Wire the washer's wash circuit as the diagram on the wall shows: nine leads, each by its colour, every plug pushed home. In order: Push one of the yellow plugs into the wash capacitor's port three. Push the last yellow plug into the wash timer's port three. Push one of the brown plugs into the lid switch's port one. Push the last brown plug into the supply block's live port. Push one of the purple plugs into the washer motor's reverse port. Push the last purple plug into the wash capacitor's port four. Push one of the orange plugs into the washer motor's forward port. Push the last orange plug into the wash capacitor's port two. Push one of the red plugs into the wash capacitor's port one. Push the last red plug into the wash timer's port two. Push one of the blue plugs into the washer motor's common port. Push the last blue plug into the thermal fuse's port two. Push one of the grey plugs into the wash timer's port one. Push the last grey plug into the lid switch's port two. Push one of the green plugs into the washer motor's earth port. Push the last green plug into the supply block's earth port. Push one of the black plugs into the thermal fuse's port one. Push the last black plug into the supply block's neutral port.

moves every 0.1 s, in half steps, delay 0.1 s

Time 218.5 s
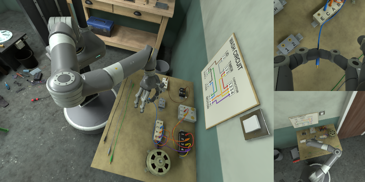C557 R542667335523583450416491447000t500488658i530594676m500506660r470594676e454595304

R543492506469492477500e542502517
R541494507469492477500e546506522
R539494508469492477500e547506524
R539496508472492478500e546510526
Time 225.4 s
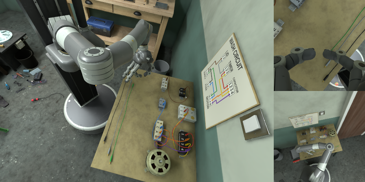C557 R526663380510591461407495463014t500480658i530625657m500518660r470625657e476580319

R462532541503534501500e534484533
R462534541503536501500e534488534
R461534539503538501500e533492535
R461534539501538502500e533492535
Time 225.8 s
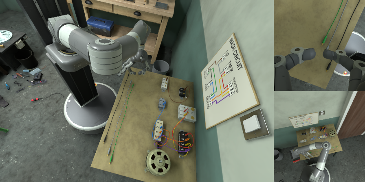C557 R517670389500592462401495488014t500480658i530625657m500518660r470625657e484577326

R465532537500534500500e531500532
R478520524500520500500
hold
hold
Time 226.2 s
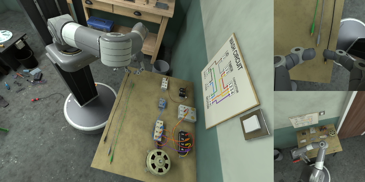C557 R509676396491592462401495512014t500480658i530625657m500518660r470625657e490576334

hold
R495526471519500502500e452510448
R491550444533502504500e411524408
R489552441530502503500
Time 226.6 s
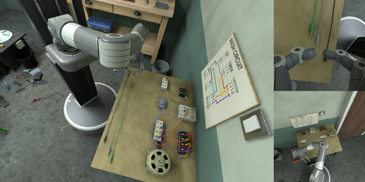C557 R509679394490594468401493512014t500480658i530625657m500518660r470625657e486577329

R494548461521500501500
R499542485512500501500
R500536496e494538487
R499520498
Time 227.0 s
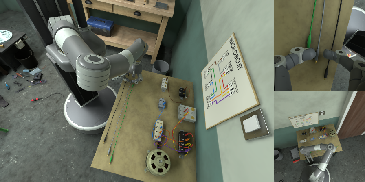C557 R508689385487598484401489512014t500480658i530625657m500518660r470625657e472587315

Rt500501502m500496500
Rt500502502m500495500
Rt500502502
Rt500502502m500495500
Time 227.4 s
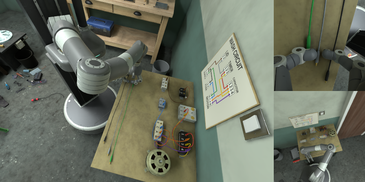C557 R508691385488598484401490512007t500484656i530625657m500514660r470625657e472589314

Rt500502502m500495500
Rt500502502m500495500
Rt500499502m500499500
Rt500501499i500497503m500494496r500498501
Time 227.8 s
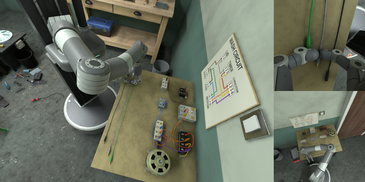C557 R508692385488598484401490512000t500487656i530625657m500510660r470625657e472589314

Rt500505497i500493506m500488492r500495505
Rt500509495i500493506m500483489r500492507
R499502498i500492506r500492506
R499492498t500510495i500492506m500482489r500492506
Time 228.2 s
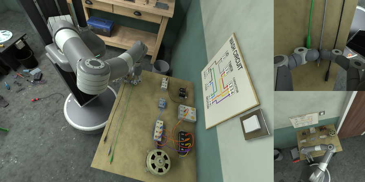C557 R508692385488598484401490512000t500487656i530620661m500510660r470621660e472589314

R499476498i500492506r500492506
R500456500t500509495i500492505m500484490r500492505e492468502
R500448500t500505497i500492505m500489494r500492505e490466503
R498466501t500504498i500492505m500491495r500492505
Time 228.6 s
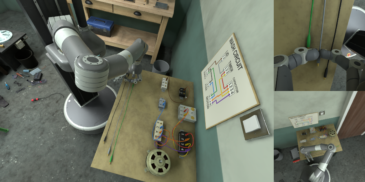C557 R508685385488598484401490512000t500487657i530609669m500510660r470609669e470583314

Ri500492505m500492495r500492505
R501500502i500492505r500492504
Ri500494503r500495503
R500500500i500496502r500497501
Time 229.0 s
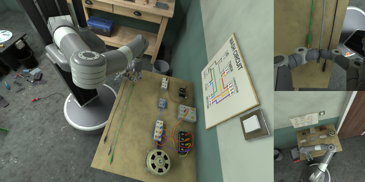C557 R508682385488598484401489512000t500487657i530600674m500509660r470600674e470582315

R501496497r500497501
R515468490497496499500i500498501r500498501
R532438482494488501500i500498501r500497501e496452511
R555438471489480501500e510462520
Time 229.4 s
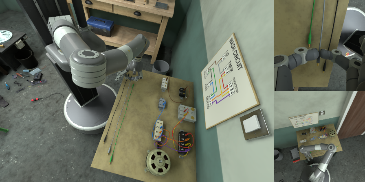C557 R510677384488598482401490509000t500487657i530597676m500509660r470597675e470576316

R576454459484474499500t500505497m500490495e519476522
R586462454482470500500t500507496i500499500m500489493e524484522
R588462453481468498500t500508495m500487492e523488520
R587464451480468496500t500509494i500499500m500485490e521496516
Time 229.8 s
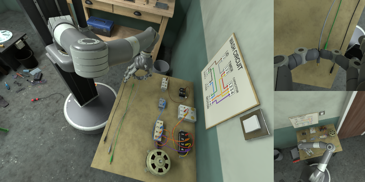C557 R527666374493595470401490490000t500487657i530596676m500509660r470595676e474573321

R586468452479470494500t500510493i500499500m500483489e520502513
R585474454479472493500e521510512
R585478454477472489500t500512493m500481488e521514512
R582484454474474488500e520518510
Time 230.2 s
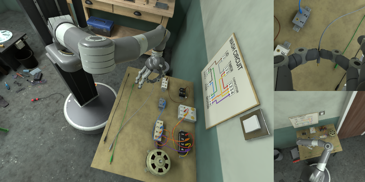C557 R544660365503590457405490471000t500487657i530594676m500509660r470595676e478573323

R580488454473478486500e519524506
R581494456472480484500e521532507
R579498457472480484500e521536507
R577502458471482481500e518536505
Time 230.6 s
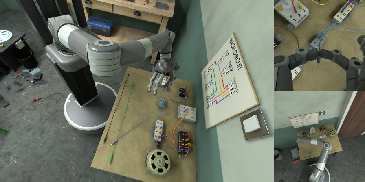C557 R563657355519580443410491457000t500487657i530594676m500510661r470595676e482579325

R576508459468484480500e522540509
R576512459468484480500e519544506
R577512461469484477500e517542507
R572512461471484476500e514542506
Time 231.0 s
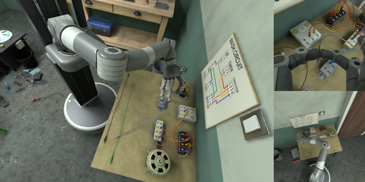C557 R580658345536562430415491448000t500487657i530594676m500510661r470595676e487587327

R568516462472486478500e516540510
R559524467474488479500e518538514
R550534474477488480500e515538513
R535546481479490484500e516546515
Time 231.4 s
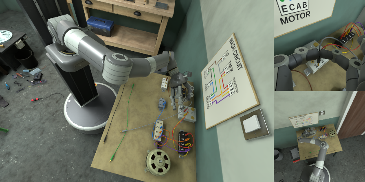C557 R596660336550540423419492443000t500487657i530594676m500510661r470595676e491596330

R522554485482494486500
R510538493491496491500
hold
R498502501499498498500t500510493m500483489r500499500
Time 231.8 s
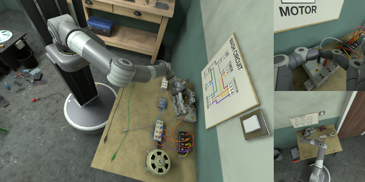C557 R602669333557525422420493440000t500487657i530594676m500510661r470595676e494604333

Rt500507496i500499501m500488493r500498501
Rt500505497m500491495
R499512503i500499500r500500501
R500526504r500501500
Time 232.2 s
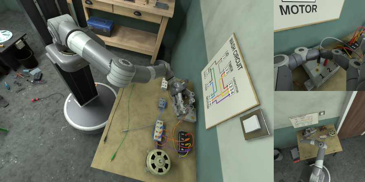C557 R602670333558524422421493439000t500487657i530594677m500510661r470593677e494604333

R503528501i500501499
R503522496
R500514496
R498508501t500505498m500490494
